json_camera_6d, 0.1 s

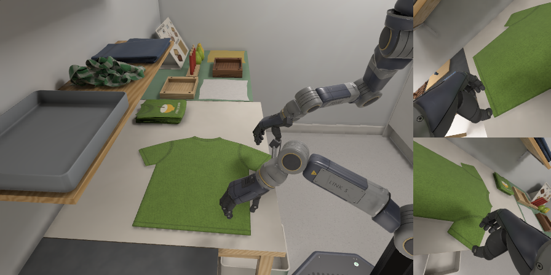R 226 24 1029, 2 82 57, -85 -29 45, 47, tips 15 15 125, 21 77 126, 4 77 125, -12 76 122, -28 79 109. L 99 203 780, 2 82 57, 100 3 -9, 47, tips 15 -15 125, 21 -76 125, 4 -78 125, -12 -76 122, -27 -79 109. Base. Camera 1505, -2 -82 -57
{"right": {"position": [0.226, 0.024, 1.029], "rotation": [-0.533, 0.494, -0.687, -0.846, -0.292, 0.447], "gripper": 0.047, "thumb": [0.015, 0.015, 0.125], "index": [0.021, 0.077, 0.126], "middle": [0.004, 0.077, 0.125], "ring": [-0.012, 0.076, 0.122], "little": [-0.028, 0.079, 0.109]}, "left": {"position": [0.099, 0.203, 0.780], "rotation": [0.091, -0.572, 0.815, 0.996, 0.033, -0.088], "gripper": 0.047, "thumb": [0.015, -0.015, 0.125], "index": [0.021, -0.076, 0.125], "middle": [0.004, -0.078, 0.125], "ring": [-0.012, -0.076, 0.122], "little": [-0.027, -0.079, 0.109]}, "base": [0.000, 0.000, 0.000]}

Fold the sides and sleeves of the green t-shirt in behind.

{"right": {"position": [0.225, 0.039, 1.041], "rotation": [-0.570, 0.481, -0.666, -0.822, -0.312, 0.477], "gripper": 0.039, "thumb": [0.015, 0.019, 0.125], "index": [0.021, 0.072, 0.126], "middle": [0.004, 0.072, 0.125], "ring": [-0.012, 0.073, 0.122], "little": [-0.028, 0.074, 0.109]}, "left": {"position": [0.105, 0.220, 0.789], "rotation": [0.091, -0.573, 0.815, 0.996, 0.034, -0.087], "gripper": 0.039, "thumb": [0.015, -0.018, 0.125], "index": [0.021, -0.072, 0.125], "middle": [0.004, -0.073, 0.125], "ring": [-0.012, -0.073, 0.122], "little": [-0.027, -0.074, 0.109]}, "base": [0.000, 0.000, 0.000]}
